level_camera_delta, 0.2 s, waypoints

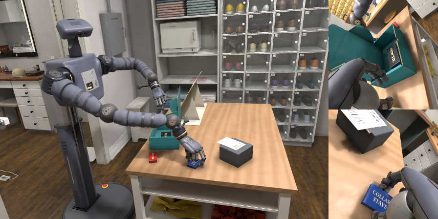R 100 665 1017, 0 100 -1, 84 0 -55, 46, tips 15 15 124, 24 76 125, 6 76 126, -10 40 66, -21 39 59. L -63 560 1492, 26 96 -10, -13 13 98, 30, tips 15 -24 124, 24 -70 125, 6 -70 125, -10 -40 66, -22 -39 60. Base. Camera 1523, -3 36 93, 100 7 0

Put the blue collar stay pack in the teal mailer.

R499500499500500500484t500503500i500498500m500498500r500500500l500500500 L500500501500500500501t500500500i500500500m500500500r500500500l500500500 B500500500
